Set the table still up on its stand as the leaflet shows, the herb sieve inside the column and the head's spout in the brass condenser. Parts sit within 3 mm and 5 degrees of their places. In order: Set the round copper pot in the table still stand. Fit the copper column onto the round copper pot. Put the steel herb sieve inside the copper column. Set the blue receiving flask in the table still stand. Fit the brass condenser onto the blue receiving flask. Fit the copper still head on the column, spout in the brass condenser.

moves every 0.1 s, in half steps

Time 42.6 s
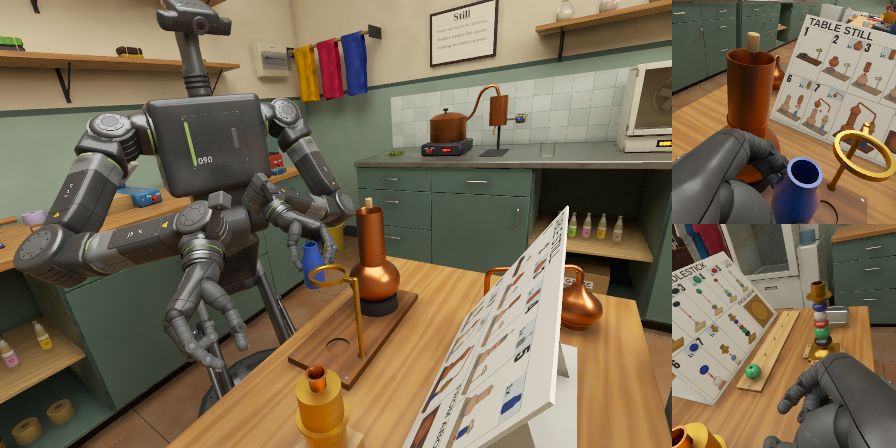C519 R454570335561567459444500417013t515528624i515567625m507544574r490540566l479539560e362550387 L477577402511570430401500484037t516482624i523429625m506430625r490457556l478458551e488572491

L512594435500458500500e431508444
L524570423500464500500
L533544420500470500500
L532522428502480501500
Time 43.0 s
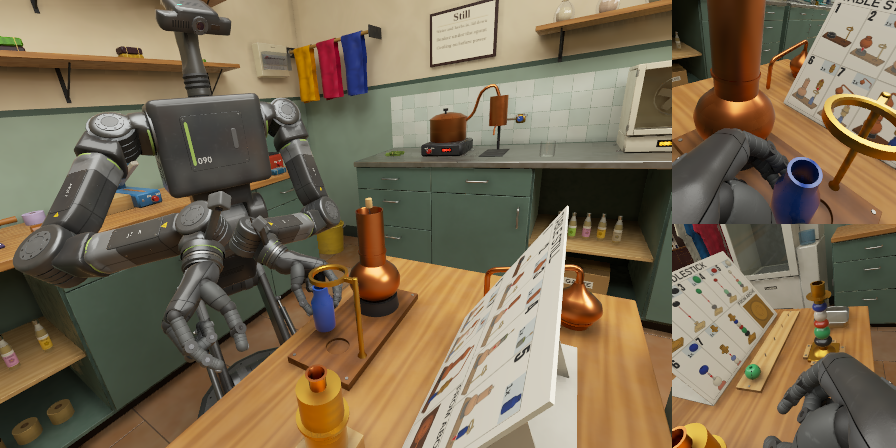C519 R454570335561567459444500417013t515528624i515567625m507544574r490540566l479539560e362550387 L481592389529570435408500460037t516482624i523429625m506430625r490457556l478458551e476572480

L529508443
L520502465
hold
L504496498
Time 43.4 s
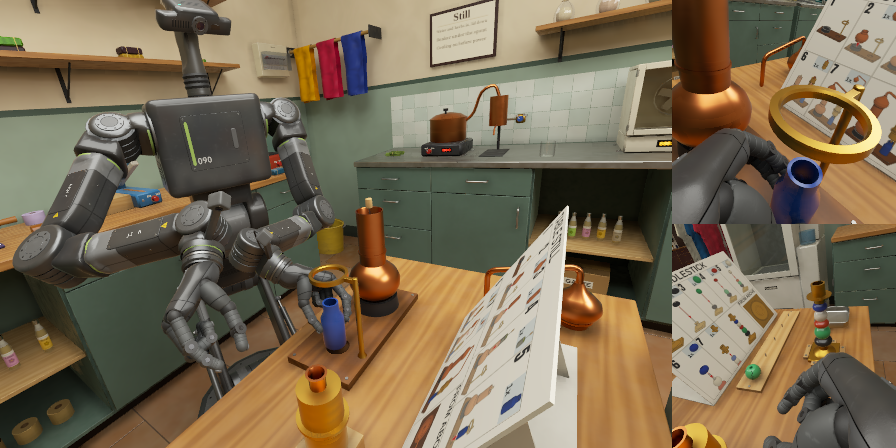C519 R454570335562567459444500417013t515528624i515567625m507544574r490540566l479539560e362550387 L485594380531571437410500456037t516482624i523429625m506430625r490457556l478458551e473569472

hold
hold
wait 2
L502496504
hold
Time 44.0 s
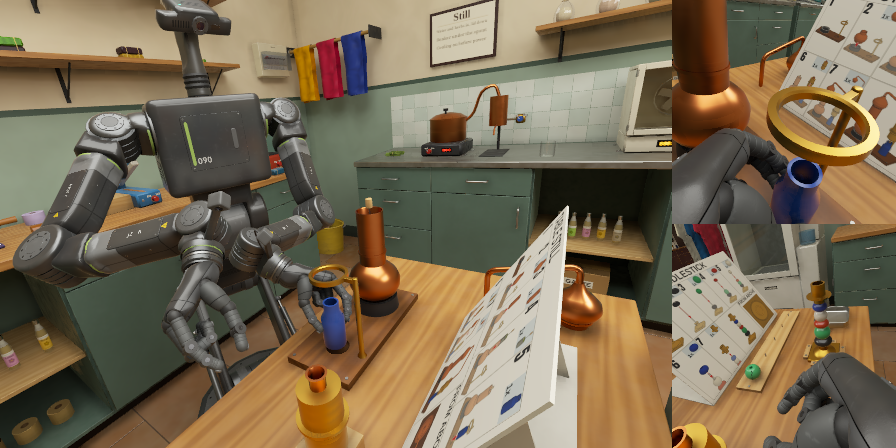C519 R454570335562567459444500417013t515528624i515567625m507544574r490540566l479539560e362550387 L485594380531571436410500456037t516482624i523429625m506430625r490457556l478458551e474569472

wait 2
L501498503
L502500504
L504504505
L504506505
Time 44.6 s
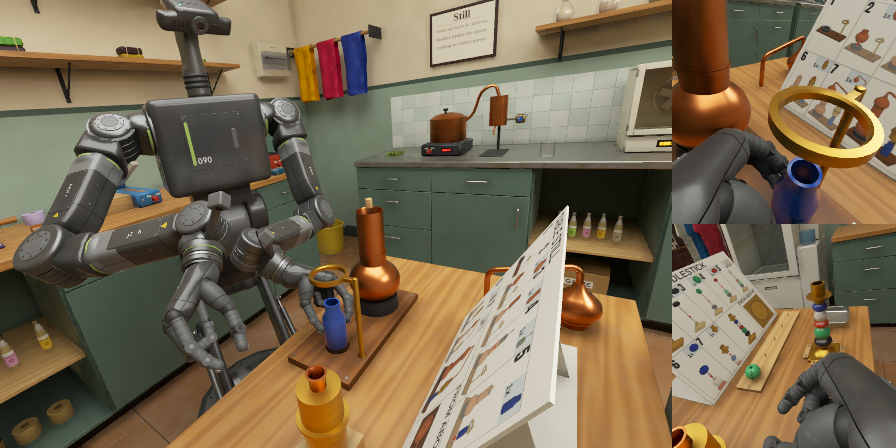C519 R454570335562567459444500417013t515528624i515567625m507544574r490540566l479539560e362550387 L486595380531571437410500456037t516482624i523429625m506430625r490457556l478458551e474569473

L502508504
L501508503
L499510502t500485497m500507498
L499510502e503498499
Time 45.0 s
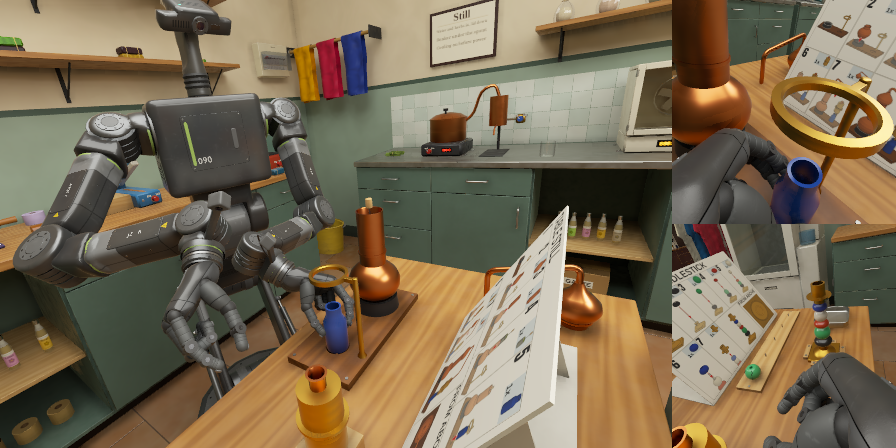C519 R454570335562567459444500417013t515528624i515567625m507544574r490540566l479539560e362550387 L486597380531571436410500456037t515482624i523429625m506430625r490457556l478458551e474569473

L499508502
hold
L501500503
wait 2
Lt500492499i500504499m500504499
Lt499500500i500501500m500501500
Lt500501500i500499500m500499500
Lt500501500i500498500m500498500
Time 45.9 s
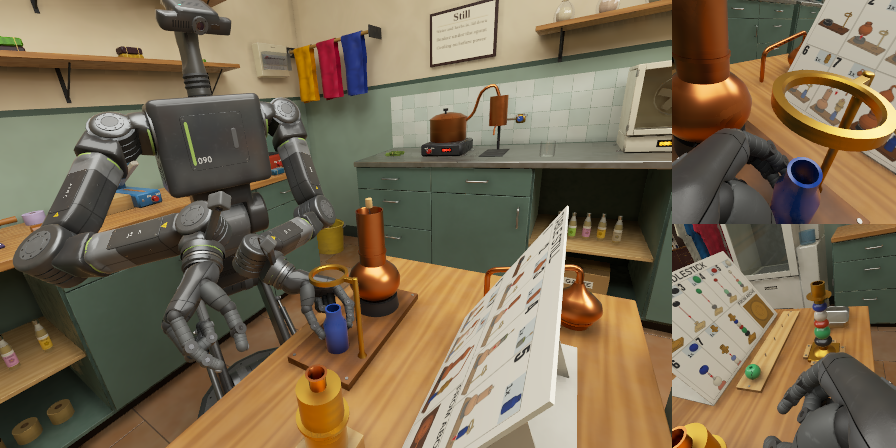C519 R454570335562567459444500417013t515528624i515567625m507544574r490540566l479539560e362549387 L486598380531571436410500456040t515483624i524428625m507429626r490457556l478458551e474569473

Lt500502500i500497500m500497500
Lt500503500i500497500m500497500
Lt500507500i500493500m500491500r500500503l500502503
Lt500504500r500501504l500501503
Rt500495501i500507501m499500505 Lt500502500i500495500r500502507l500501504
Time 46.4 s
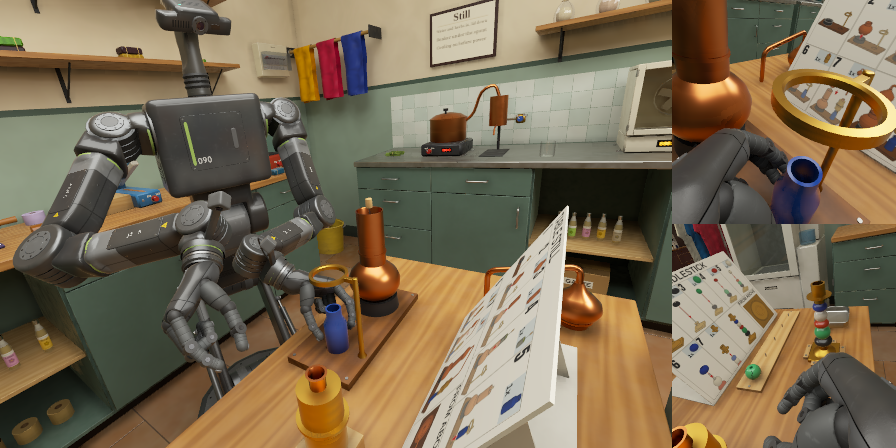C519 R454570335562567459444500417013t515528624i515567625m507544574r490540566l479539560e362549387 L486598380531571437410500456053t515489624i524421625m507420626r490458558l478459553e474569473

Rt500482502i501517502m499502522 Lt500499500
Rt500472502i504528501m498525544 Lr500500504l501502504
Rt500469499i506531498m497557545 Lr500500502
Rt500476497i506521497m501553528 Lr500500502l501501503
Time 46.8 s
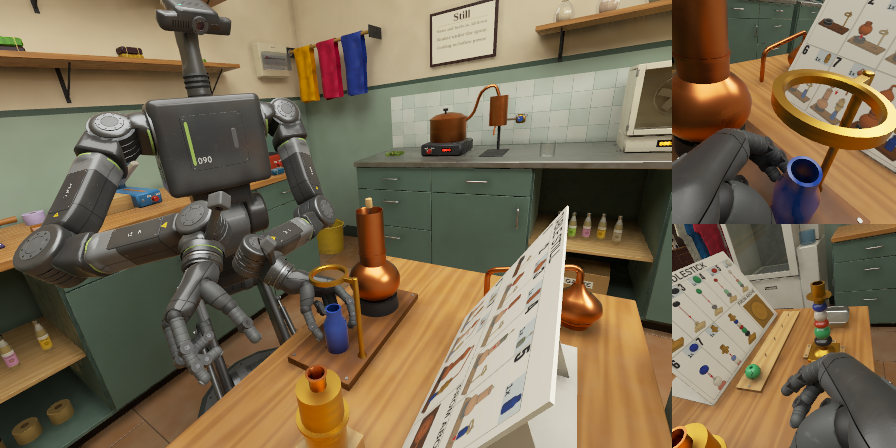C519 R454570335562567459444500417064t515501626i518594627m504566618r490540566l479539560e362549387 L486598380531571437410500456054t515488624i524419625m507419626r490459564l478461557e474569473

Ri505511498m502533508
Ri503504499m503517499 Lr500500502l500500502
Rm501509499 Lr500501501
R503498502500498500500t500503501i501497501m500496500 L498496508
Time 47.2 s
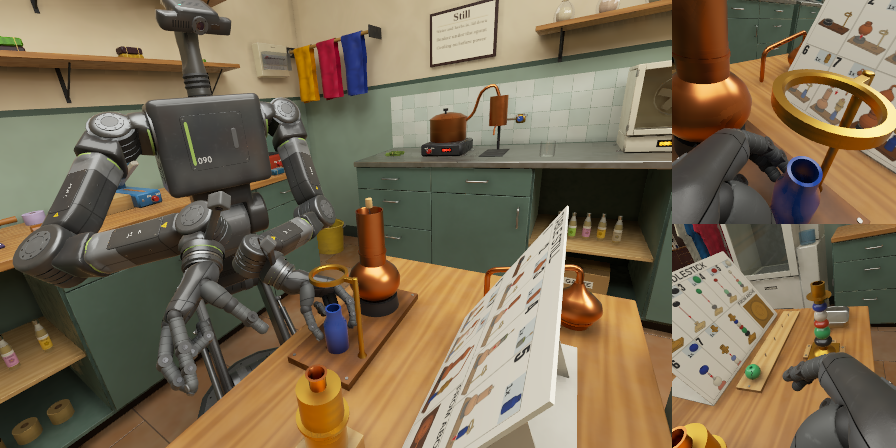C519 R454570335562567459444500417096t515488623i523605624m506604625r490540566l479539560e362549387 L486598380531571436410500456054t515488624i524419625m507419626r490459566l478461559e474569473

R509498496500490500500t500509501i500491501m500488500 L487486530
R518498489500480500500t500515501i500489501m500488500 L475476555
R527498481500470500500t500513500i500489500m500496500 L464466578502502497500e510522550
R535496476500464500500t500503500i500496500m500495500 L460458593504504493500e516520553
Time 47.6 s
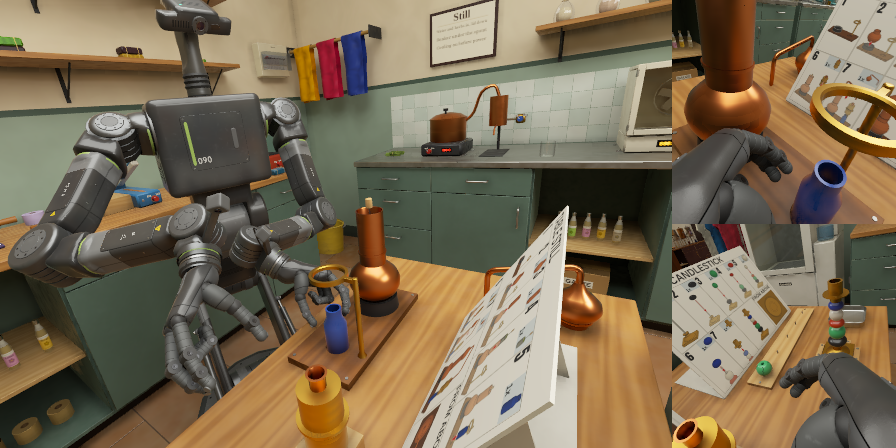C519 R457570333566567466454501411076t515502625i523593626m506593625r490540566l479539560e360548386 L482594389531571437410501457054t515488624i524419625m507419626r490460566l478461559e475572479

R537496473500460500500t500503500i500497500 L462446598506508490500e508522558
R538498471500458500500t500504500i500501500m500499500 L467432597510512487500e489528563
R538498471498458499500t500509500i500498500m500499500r500500499l500500499 L480414586511514485500e477526556
R537498473498458499500t500501500i500499500m500499500r500501500l501500500 L495400573512516484500e468522546
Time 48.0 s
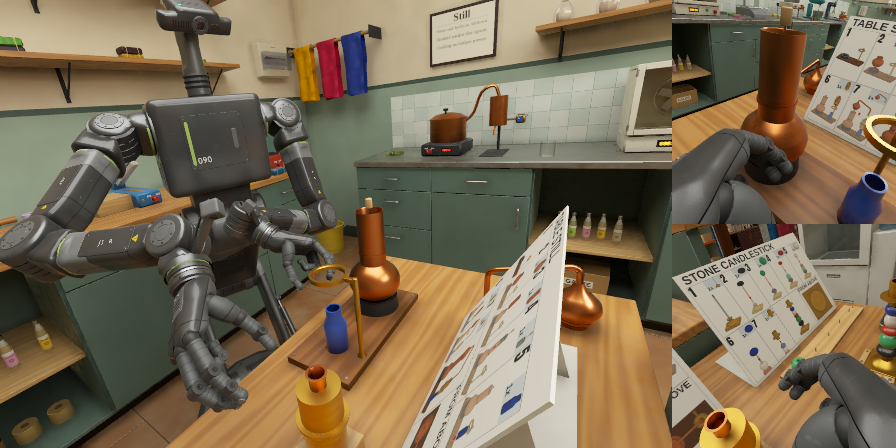C519 R464571328572567485479501402069t515507624i523592626m506590625r490540566l479539560e359543383 L476582407531572438407510464054t515488624i524419625m507418626r490460566l478461559e474577491

R535502479500460500500t500501500i501500500m500498500 L513390558512516484500e471514530
R533508482500464500500t500497500i500498500m500499500r500500501 L529386547512516484500e480508511
R530512492500474500500t500498500 L544384532512514484500e496498491
R524512498498484499500 L555384525513516482500e507492476
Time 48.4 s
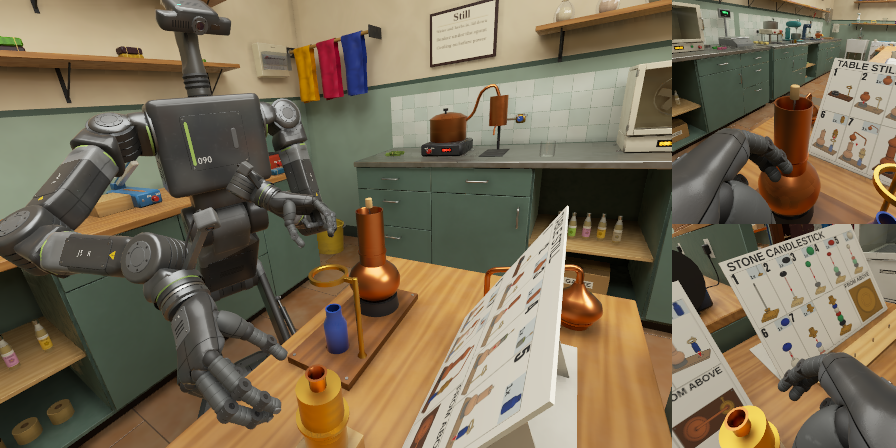C519 R471572325574567502503501400068t515506625i524589626m506589625r490540566l479539560e362538380 L480561416532574441405521476054t515488624i524419625m507418626r490460566l478461559e471579494

R515506502 L563388518511516481500e501492470
R505504503500498500500 L571394518511516481500e497492468
R501498503 L580402518512516484500e520484465
L588406519512516484500e557472466
